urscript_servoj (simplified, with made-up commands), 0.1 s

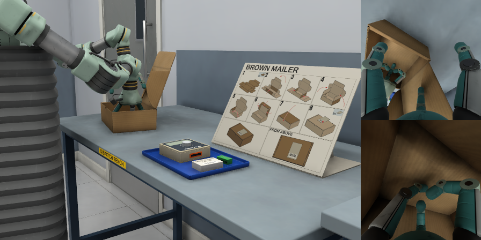R joints 52 -4 -68 72 84 -112 10, 471 105 810, 1 9 -100, -4 99 9, 16, tips 0 9 141, 17 10 108, -16 10 109. L joints 46 44 -36 101 112 -129 -30, 507 293 936, 10 -14 -98, 41 91 -9, 142, tips 0 82 147, 71 -41 147, -75 -43 145. Torso joints 423. Base. Camera 188 -1342 1125, 32 93 -20, 95 -32 0
right: servoj([0.9042, -0.0723, -1.1901, 1.2497, 1.4701, -1.9545, 0.1673])
right: rq_move(227)
right: set_thumb([0.000, 0.009, 0.141])
right: set_index([0.017, 0.010, 0.108])
right: set_middle([-0.016, 0.010, 0.109])
left: servoj([0.8085, 0.7725, -0.6337, 1.7548, 1.9536, -2.2552, -0.5241])
left: rq_move(0)
left: set_thumb([0.000, 0.082, 0.147])
left: set_index([0.071, -0.041, 0.147])
left: set_middle([-0.075, -0.043, 0.145])
set_torso([0.423])
set_base([0.000, 0.000, 0.0000])

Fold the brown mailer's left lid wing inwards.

right: servoj([0.8871, -0.0793, -1.2048, 1.2074, 1.4412, -1.9390, 0.1447])
right: rq_move(203)
right: set_thumb([0.000, -0.029, 0.156])
right: set_index([0.016, 0.009, 0.108])
left: servoj([0.7825, 0.8461, -0.5772, 1.7509, 2.0527, -2.2891, -0.7766])
left: set_thumb([0.000, 0.082, 0.146])
left: set_middle([-0.077, -0.039, 0.144])
